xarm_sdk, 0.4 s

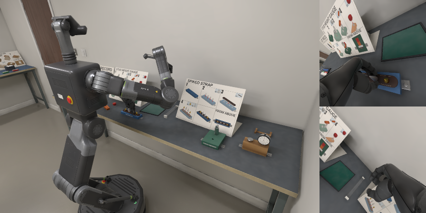R 478 -253 302, 0 1 -100, 97 25 0, 24, tips 15 27 124, 24 66 125, 7 66 125, -10 40 66, -21 39 59. L 354 -19 42, 1 1 -100, -82 -57 -1, 15, tips 15 -31 125, 24 -61 126, 6 -62 125, -10 -40 66, -21 -39 59. Base. Camera -498 -951 699, 70 55 -45, 58 -81 -7
right.set_servo_cartesian([478.1, -252.7, 301.8, 180.0, -0.4, 104.7])
right.set_gripper_position(210)
right.move_thumb(14.5, 27.4, 124.3)
right.move_index(23.6, 66.1, 125.2)
right.move_middle(6.7, 66.1, 125.2)
right.move_ring(-10.1, 39.9, 66.1)
right.move_little(-21.1, 38.8, 59.2)
left.set_servo_cartesian([354.4, -19.4, 42.1, -179.6, 0.0, -55.4])
left.set_gripper_position(133)
left.move_thumb(15.3, -31.4, 124.5)
left.move_index(24.0, -61.0, 125.8)
left.move_middle(5.9, -61.9, 125.3)
left.move_ring(-9.7, -39.9, 65.9)
left.move_little(-21.5, -38.9, 59.4)
base.move(0.0, 0.0, 0.0)

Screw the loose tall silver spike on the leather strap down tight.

right.set_servo_cartesian([478.1, -252.6, 301.8, 180.0, -0.4, 104.7])
right.move_thumb(14.7, 27.4, 124.3)
right.move_ring(-10.3, 40.1, 65.6)
right.move_little(-21.6, 38.6, 58.9)
left.set_servo_cartesian([354.5, -19.3, 42.1, -179.6, 0.0, -55.4])
left.set_gripper_position(0)
left.move_thumb(15.4, -37.8, 124.5)
left.move_index(24.0, -53.0, 125.9)
left.move_middle(6.0, -55.7, 125.3)
left.move_little(-21.3, -38.8, 59.4)
base.move(-0.1, 0.0, 0.0)
